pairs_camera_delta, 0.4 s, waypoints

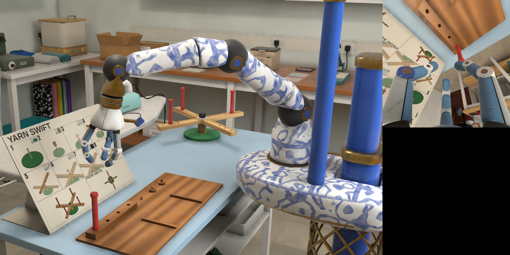R -247 85 1292, -21 95 23, -12 21 -97, 38, tips 0 -27 146, 24 13 146, -24 14 146. Base. Camera 1465, 2 -95 -30

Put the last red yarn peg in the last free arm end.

position x=-12 y=+51 z=-41 rotation rx=-0.5 ry=-6.5 rz=-0.9 grip=+1 thumb thumb_x=+0 thumb_y=+0 thumb_z=+0 index index_x=+0 index_y=+0 index_z=+0 middle middle_x=+0 middle_y=+0 middle_z=+0 | base forward=+0 left=+0 turn_left=+0.0
